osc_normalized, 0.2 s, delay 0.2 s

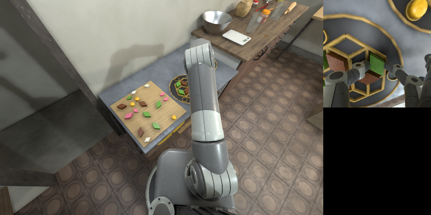R 758 -57 35, 2 -5 -100, 26 -96 5, 32, tips 0 -29 176, 30 113 166, 0 26 179, -30 113 166. Camera 9 162 783, 53 4 -84, 7 -100 0

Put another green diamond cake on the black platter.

[-0.007, 0.006, 0.068, 0.000, 0.000, 0.000, 0.43, 0.000, -0.022, 0.000, 0.000, 0.018, -0.012, 0.000, 0.021, 0.000, 0.000, 0.016, -0.008]
